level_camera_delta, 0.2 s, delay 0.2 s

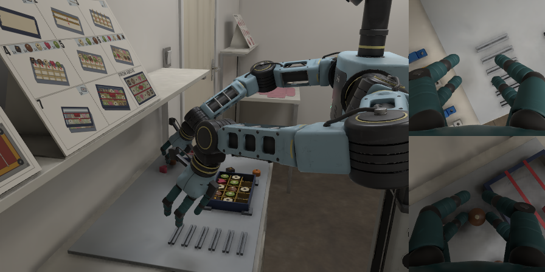R -125 497 1247, -47 77 44, 69 0 72, 15, tips 19 -16 130, 19 14 130, -19 21 131, -19 -21 131. L -45 421 717, -33 91 27, 62 -1 79, 48, tips 19 32 131, 19 -32 131, -19 -32 131, -19 32 131. Base. Camera 1364, 0 32 95, 100 -1 0

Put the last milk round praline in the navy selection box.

R547463462499494500508t500498501i500505501m500498500r500504500 L500500500500500500501i500499500m500500499r500500499 B500500500
